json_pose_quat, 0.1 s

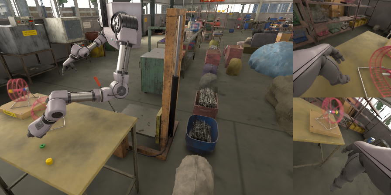R 378 -440 146, 0 0 -100, 100 0 0, 71, tips 15 -12 123, 26 104 124, 5 44 74, -11 40 67, -27 38 60. L 565 251 86, 5 -63 -78, -96 -24 14, 49, tips 15 -15 124, 23 -78 125, 5 -79 125, -11 -40 66, -27 -37 59. Base. Camera 343 1063 625, -39 -78 -49, -89 45 -1
{"right": {"position": [0.378, -0.440, 0.146], "rotation": [0.000, 0.707, 0.707, 0.000], "gripper": 0.071, "thumb": [0.015, -0.012, 0.123], "index": [0.026, 0.104, 0.124], "middle": [0.005, 0.044, 0.074], "ring": [-0.011, 0.040, 0.067], "little": [-0.027, 0.038, 0.060]}, "left": {"position": [0.565, 0.251, 0.086], "rotation": [0.251, 0.758, -0.561, 0.218], "gripper": 0.049, "thumb": [0.015, -0.015, 0.124], "index": [0.023, -0.078, 0.125], "middle": [0.005, -0.079, 0.125], "ring": [-0.011, -0.040, 0.066], "little": [-0.027, -0.037, 0.059]}, "base": [0.000, 0.000, 0.000]}

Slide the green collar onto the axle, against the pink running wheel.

{"left": {"position": [0.570, 0.262, 0.081], "rotation": [0.190, 0.777, -0.576, 0.168], "ring": [-0.012, -0.041, 0.065]}}
